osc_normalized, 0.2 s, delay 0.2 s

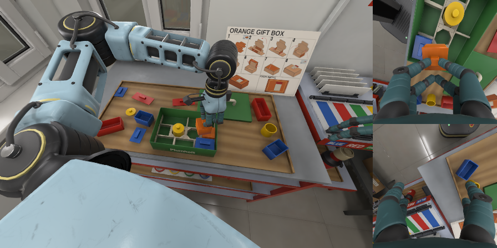R 515 -277 208, 0 0 -100, 0 100 0, 112, tips 19 -66 131, 19 66 131, -19 66 131, -19 -66 131. L 402 125 154, 0 -1 -100, 73 68 -1, 10, tips 18 13 130, 19 -14 131, -19 -5 128, -19 6 128. Base. Head 33 56. Camera 114 38 553, 47 30 -83, 54 -84 0

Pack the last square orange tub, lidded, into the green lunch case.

[0.000, 0.003, 0.001, 0.000, 0.000, 0.000, -1.00, 0.000, 0.000, 0.000, 0.000, 0.000, 0.000, 0.000, 0.000, 0.000, 0.000, 0.000, 0.000, -0.108, 0.279, -0.014, 0.006, 0.008, -0.147, 1.00, 0.000, 0.000, 0.000, 0.000, 0.000, 0.000, 0.000, 0.000, 0.000, 0.000, 0.000, 0.000, 0.000, 0.000, 0.000, 0.000, 0.000]
